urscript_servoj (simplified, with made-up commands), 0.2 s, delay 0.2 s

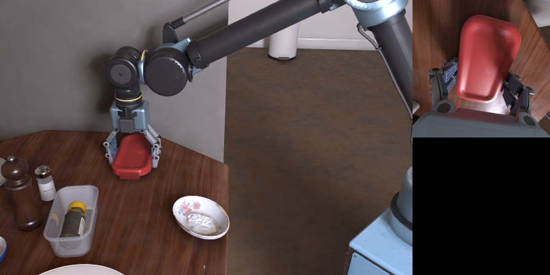R joints -43 34 118 -1 89 88, 823 519 16, 0 0 -100, -71 -70 0, 97. Camera 29 980 645, 63 -56 -53, -66 -75 0
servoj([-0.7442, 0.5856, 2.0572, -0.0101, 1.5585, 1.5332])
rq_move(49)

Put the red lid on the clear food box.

servoj([-0.7461, 0.5766, 2.0363, -0.0093, 1.5591, 1.5351])
rq_move(62)
